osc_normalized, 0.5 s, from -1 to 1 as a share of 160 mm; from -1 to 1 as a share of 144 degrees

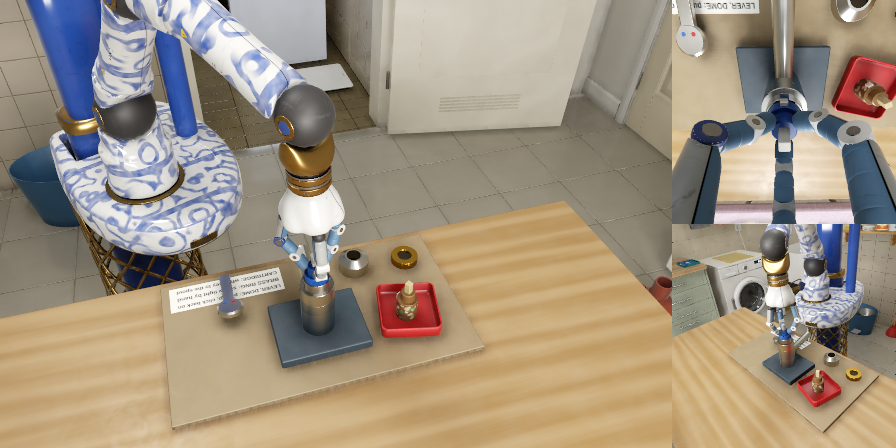R 560 83 167, 1 1 -100, 78 63 2, 18, tips 0 -17 146, 15 9 146, -15 9 146. Camera 1063 -245 781, -60 44 -67, 60 80 -1

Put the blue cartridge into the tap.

[0.001, 0.001, -0.060, 0.000, 0.000, 0.000, 0.96, 0.000, 0.032, -0.021, -0.043, -0.017, -0.031, 0.030, -0.031, -0.031]
